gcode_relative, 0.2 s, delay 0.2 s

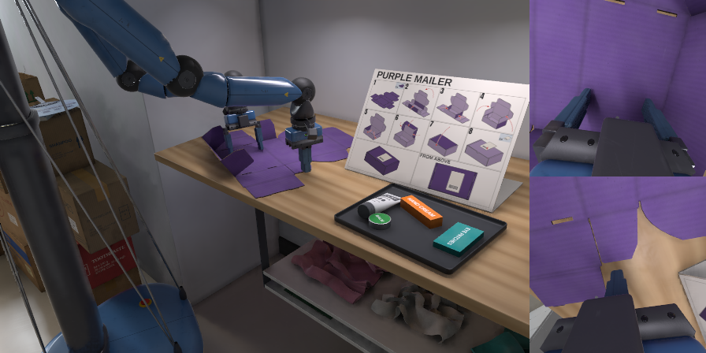R 615 -216 28, 0 0 -100, 100 1 0, 0. L 518 39 18, 0 -26 -97, -100 0 0, 94. Base. Camera 126 -1282 559, 29 86 -43, 93 -36 -9

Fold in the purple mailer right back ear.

T1 G91 G1 X0.7 Y0.2 Z-0.1
T2 G91 G1 X0.0 Y0.0 Z0.0 A0.0 B0.0 C0.0 S94.0
